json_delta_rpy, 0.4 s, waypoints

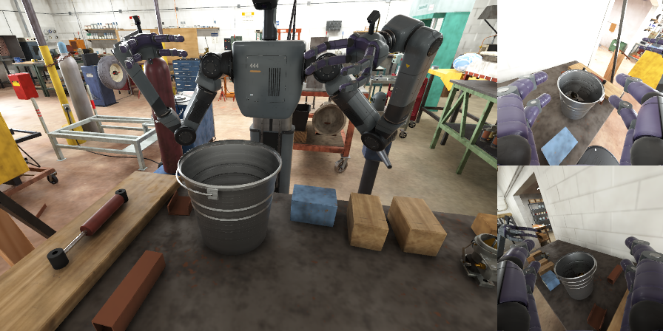R 401 -303 514, 71 70 -7, 69 -71 -13, 151, tips 22 -87 176, 22 87 176, -22 87 176, -22 -87 176. L 449 214 472, 59 -74 -31, -72 -66 20, 117, tips 22 70 176, 22 -66 176, -22 -66 176, -22 66 176. Camera 1146 169 558, -85 -21 -48, -23 97 -1

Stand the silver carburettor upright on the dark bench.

{"right": {"position": {"x": -0.1, "y": -0.1, "z": 0.1}}, "left": {"position": {"x": 54.5, "y": -36.4, "z": -40.4}, "rotation": {"roll": 7.1, "pitch": 11.8, "yaw": 10.3}, "grip": 0.58, "thumb": {"thumb_x": 0.0, "thumb_y": -13.3, "thumb_z": 0.0}, "index": {"index_x": 0.0, "index_y": 18.7, "index_z": 0.0}, "middle": {"middle_x": 0.0, "middle_y": 18.7, "middle_z": 0.0}, "ring": {"ring_x": 0.0, "ring_y": -18.7, "ring_z": 0.0}}}
